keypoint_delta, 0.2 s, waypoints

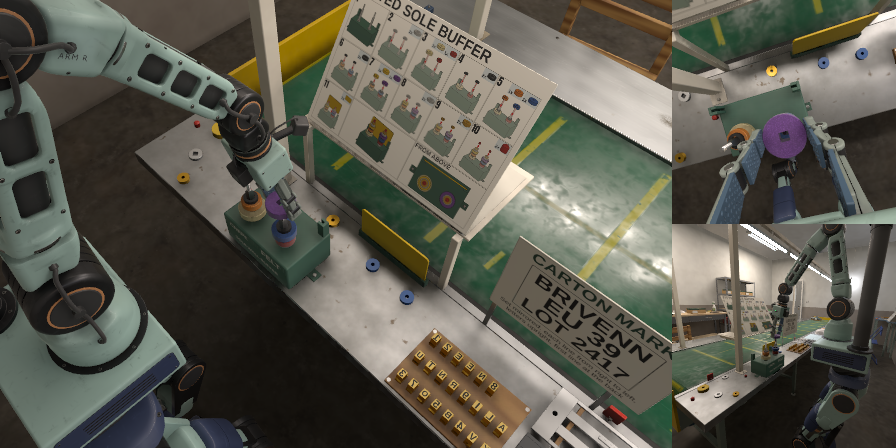R -101 829 625, 15 98 15, 69 1 -73, 56. Base. Camera 1060, 0 82 57, 100 0 0

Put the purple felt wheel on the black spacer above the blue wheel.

R500517501506500493494500507 B500500500
